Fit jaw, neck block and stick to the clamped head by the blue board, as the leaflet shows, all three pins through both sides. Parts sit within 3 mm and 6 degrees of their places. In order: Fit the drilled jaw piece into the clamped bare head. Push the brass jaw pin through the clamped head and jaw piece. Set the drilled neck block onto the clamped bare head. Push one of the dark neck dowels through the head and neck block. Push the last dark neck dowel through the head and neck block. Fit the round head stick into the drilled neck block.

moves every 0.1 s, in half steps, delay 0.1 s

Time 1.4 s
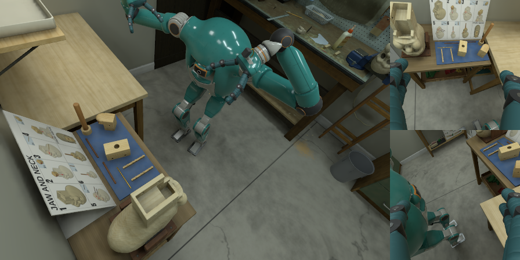C554 R469635492548556433412528461126t500425646i512574647m488574647e439668568 L545616385429564471453489588126t500575645i512426647m488426647e641627387

hold
R500496500 L500494500
R500484502e494494485 L500482502e496488499
R502468502498500500500e492484475 L502468502e498476498
R502456500e492470475 L502456502498500500500e496464499
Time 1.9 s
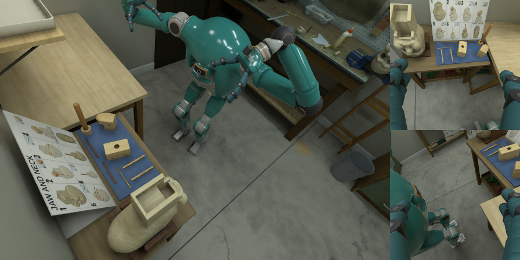C554 R469632492548556432412528461126t500425646i512574647m488574647e439668567 L545613385429564470453489588126t500575645i512426647m488426647e640626387

R502448500e493458477 L502446502e489460496
R500448502e496456482 L501446504e494456499
R500454502498500502500e500460490 L500452502500500502500e503454505
R500458502e502462491 L500458502e506456509
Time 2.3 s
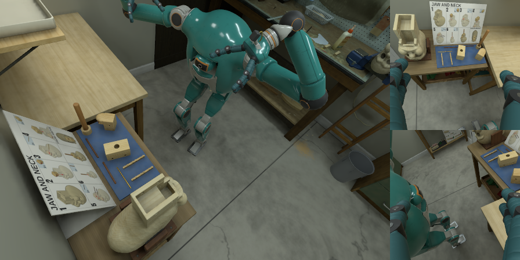C554 R469621492548555432412528461126t500425646i512574647m488574647e437659562 L546601386429564470453490588126t500575645i512426647m488426647e639617386

R502460502e503462493 L502458502498500500500e506458509
R500462500e505466495 L500460502e506460509
R500458502e507462494 L500458502e506458509
R502454502e507458494 L500454502e507452513
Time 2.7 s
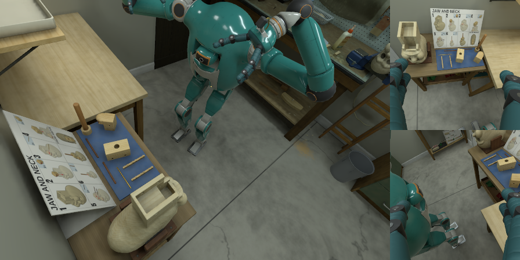C554 R469612493548555432412527460126t500425646i512574647m488574647e438651561 L546592386429563470454490588126t500575645i512426647m488426647e640608388

R502458500e509460496 L502458500e507454515
R500462500e512464497 L500464498e507458515
R498468498e514468499 L497470497e507462515
R497480495502500498500e518476498 L497484495502498500500e508470517
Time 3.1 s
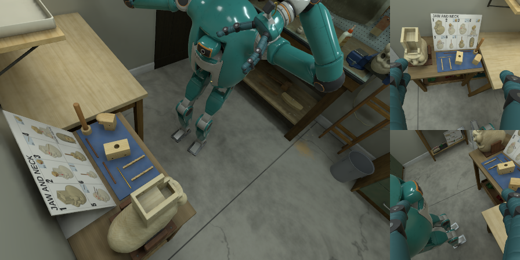C554 R469603493548555432412526460126t500425646i512574647m488574647e440642560 L546583386429563470454490588126t500575645i512426647m488426647e641598391

R496496493503500497500e514490497 L494502491503500497500e502486510
R497504495 L494508493
hold
hold
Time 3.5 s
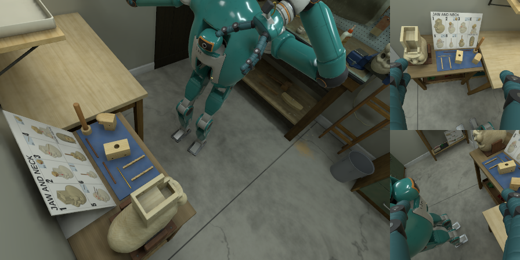C554 R468602491549556433413529461126t500425646i512574647m488574647e443640559 L545584385430565471454489588126t500575645i512426647m488426647e642594393

hold
R502496502500500500500 L502496502
B501501500
B503504499
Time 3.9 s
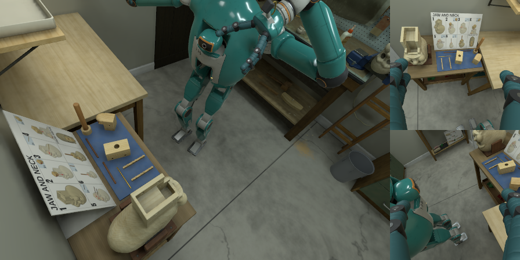C554 R469602492548556433413529461126t500425646i512574647m488574647e442639559 L545583385429564471454489588126t500575645i512426647m488426647e642594393

B506508497
B509511495
B512515494
B515519493
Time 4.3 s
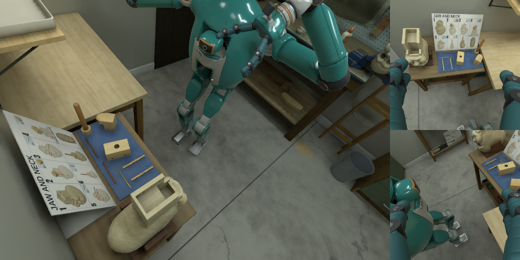C554 R470602488548556432412529462126t500425646i512574647m488574647e443639556 L545583381429564471454489588126t500575645i512426647m488426647e642594389

B518522492
B521525491
B523528490
B525530489
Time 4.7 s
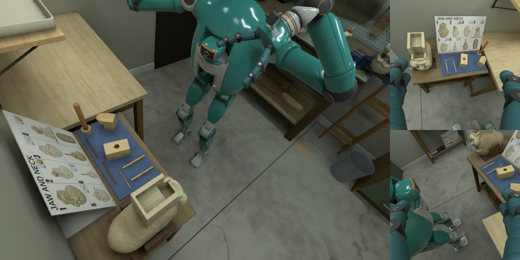C554 R472602478546556431411529464126t500425646i512574647m488574647e447639548 L545583369428564473457489589126t500575645i512426647m488426647e642594375

B527532488
B528534487
B529536486
R500500500 B530537486
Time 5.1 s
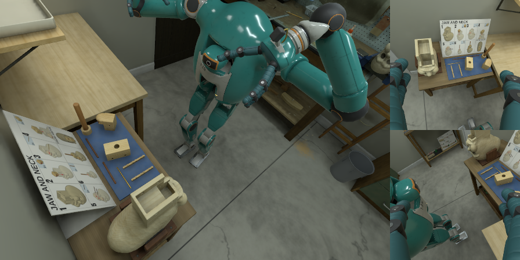C554 R475602463543556429410529467126t500425646i512574647m488574647e453639534 L543583351427564476460489591126t500575645i512426647m488426647e641594355

B531537486
B531537486
B531538486
B531538486
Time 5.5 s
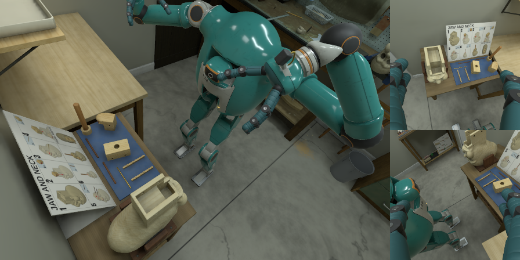C554 R477602446540556427409529471126t500425646i512574647m488574647e459639519 L541583331426564479464489593126t500575645i512426647m488426647e639594331

B530537486
B529535487
B528534487
B527532488
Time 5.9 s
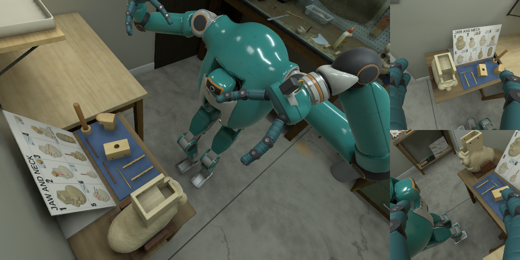C554 R480602430537556426407529475126t500425646i512574647m488574647e464639503 L538583312426564482468489594126t500575645i512426647m488426647e636594308

B525530489
B523527490
B520525490
B518522492
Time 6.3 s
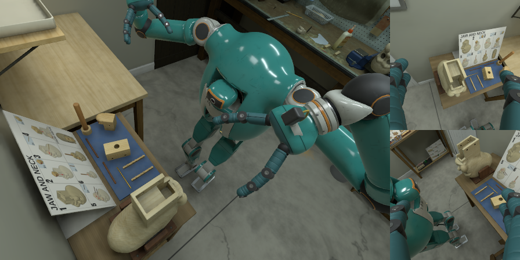C554 R480602416535556425407529478126t500425646i512574647m488574647e467639489 L535583297425564485471489595126t500575645i512426647m488426647e632594289

B515518493
B512515494
B509512496
B506508498
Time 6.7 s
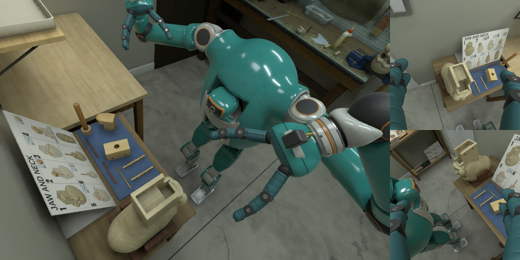C554 R481602409533556424406529480126t500425646i512574647m488574647e469639481 L533583288425564486473489596126t500575645i512426647m488426647e630594277

hold
hold
hold
hold
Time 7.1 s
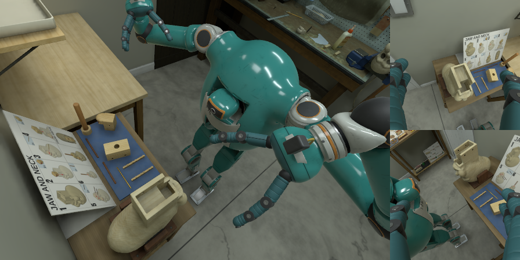C554 R481602407533556424406529480126t500425646i512574647m488574647e470639479 L533583287425564486473489596126t500575645i512426647m488426647e630594274

hold
hold
hold
hold
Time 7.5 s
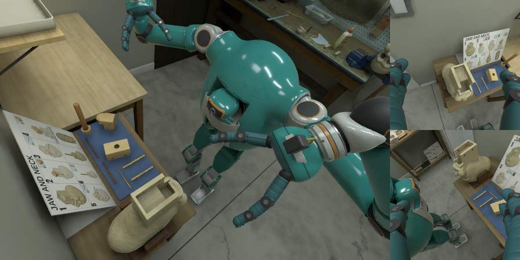C554 R481602407533556424406529480126t500425646i512574647m488574647e470639479 L533583287425564486473489596126t500575645i512426647m488426647e630594274

hold
hold
R499500496503502497500
R499502494505504493500
R500502492506506490500e496498493
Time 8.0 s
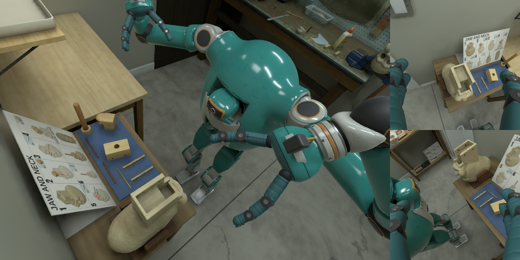C554 R481602407533556424406530481126t500425646i512574647m488574647e469639479 L533583287425564486473489596126t500575645i512426647m488426647e630594274

R500504490509508486500e493498489
R501504487512508483500e493494489
R501506485514510480500e493492489
R500504484516514480500e491490490
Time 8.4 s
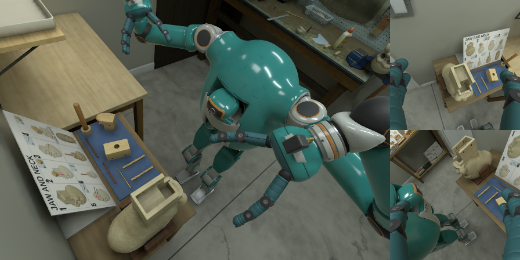C554 R481603405535558426409540489126t500425646i512574647m488574647e468638478 L533583287425564486473489596126t500575645i512426647m488426647e630594274

R499508480519516475500e491490488
R499508478522518472500e491488486
R499508478524520472500e491486486
R500510475526522469500e488486484
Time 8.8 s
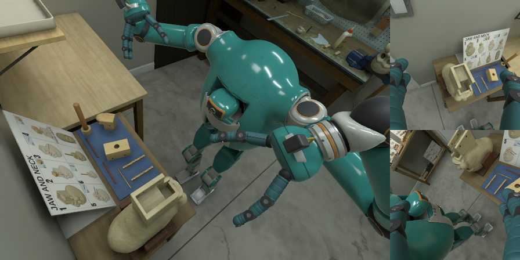C554 R481604401538561430418557506126t500425646i512574647m488574647e466636475 L533582287425564486473489596126t500575645i512426647m488426647e630594274

R500510473530526469500e488484484
R500512473532528468500e488482482
R500514473534530468500e490482484
R500518471538534467500e490482482
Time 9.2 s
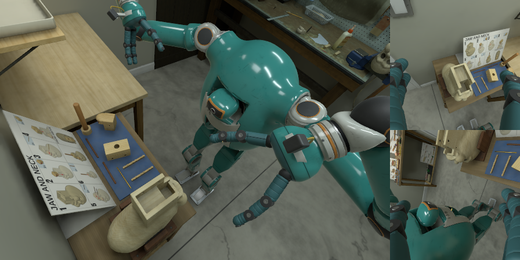C554 R481607395540566437437570534126t500425646i512574647m488574647e464632471 L533582287425564486473489596126t500575645i512426647m488426647e630594274

R500516471538538469500e490478482
R500518471540540468500e490480482
R500520471542542468500e490478482
R498520474542546470500e490476482
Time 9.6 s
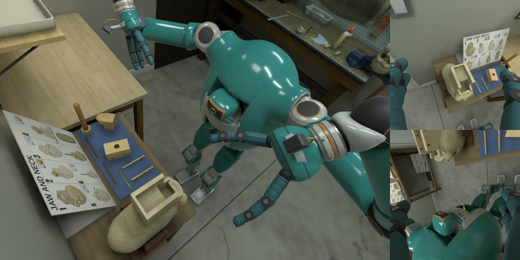C554 R481611389542573446470568567126t500425646i512574647m488574647e461628467 L533583287425564486473489596126t500575645i512426647m488426647e630594274

R498522474545548471500e492476483
R497524476545550471500e492476483
R495524479546554475500e493474485
R493528479546556477500e492476483
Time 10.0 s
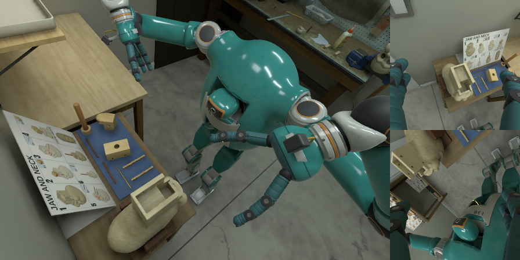C554 R480616384542579456512543589126t500425646i512574647m488574647e459622463 L533582287425564486473489596126t500575645i512426647m488426647e630594274

R494524481545558480500
R492526483545560481500
R491528488545562483500
R490528490544562486500
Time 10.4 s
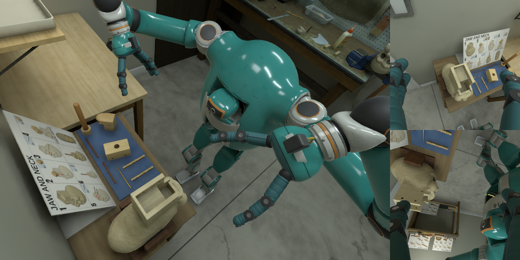C554 R478622380539586467556506583126t500425646i512574647m488574647e458616459 L533583287425564486473489596126t500575645i512426647m488426647e630594274

R486528491542562488500
R484526493541564493500e498470490
R483526496540564495500e499466494
R484524500538564495500e501472494
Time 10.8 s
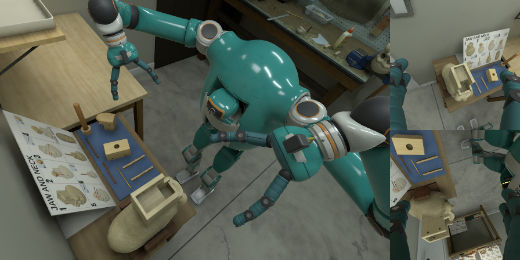C554 R475628378535591478587477545126t500425646i512574647m488574647e457611456 L533583287425564486473489596126t500575645i512426647m488426647e629594274

R482524502536562496500e500476492
R480522503533560501500e501476494
R481522504533560501500e501478494
R481518506530558504500e501478496
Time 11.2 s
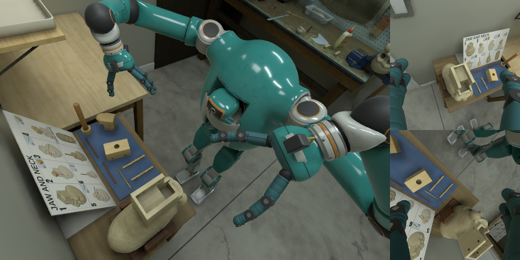C554 R471634379530595489595469493126t500425646i512574647m488574647e457605455 L533583287425564486473489596126t500575645i512426647m488426647e630594274

R479518507528556504500e501480496
R479518509526554504500e501480496
R479514509522550505500e502480498
R482514510520546506500e502484498
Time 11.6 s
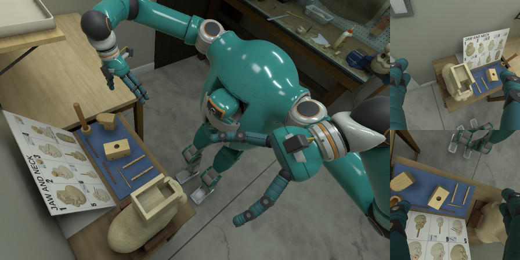C554 R466638381526597497582477448126t500425646i512574647m488574647e457600454 L533583287425564486473489596126t500575645i512426647m488426647e630594274

R484512510520542506500e502486498
R484508510518538506500e502486498
R486508509514534507500e502488498
R488508509512530508500e502490500
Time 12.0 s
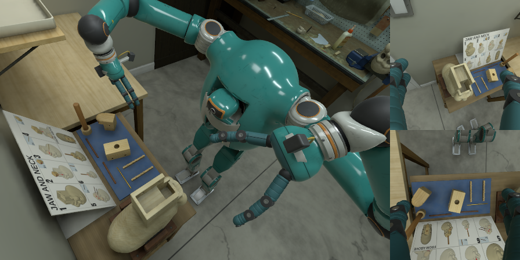C554 R462641383522597504561489422126t500425646i512574647m488574647e458597453 L533583287425564486473489596126t500575645i512426647m488426647e630594274

R487506507512526506500e502490500
R489506507509522504500e502492498
R493504506507516503500e502494500
R495502503505512503500
